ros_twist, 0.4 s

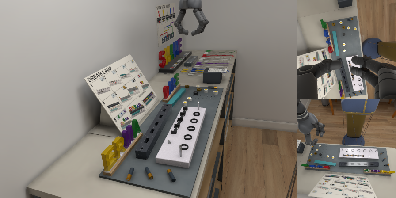R 625 -295 1224, 0 1 -100, -97 25 1, 23, tips 0 -23 159, 15 22 160, -15 22 160. Base. Camera 372 836 1392, 37 -84 -39, -92 -37 -9

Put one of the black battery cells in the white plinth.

twist: {linear: {x: -0.062, y: -0.172, z: -0.198}, angular: {x: 0.00, y: 0.00, z: 1.51}}
gripper: {position: 0.023}
thumb: {thumb_x: 0.000, thumb_y: 0.000, thumb_z: 0.000}
index: {index_x: 0.000, index_y: 0.000, index_z: 0.000}
middle: {middle_x: 0.000, middle_y: 0.000, middle_z: 0.000}
cmd_vel: {linear: {x: 0.000, y: 0.000}, angular: {z: 0.000}}
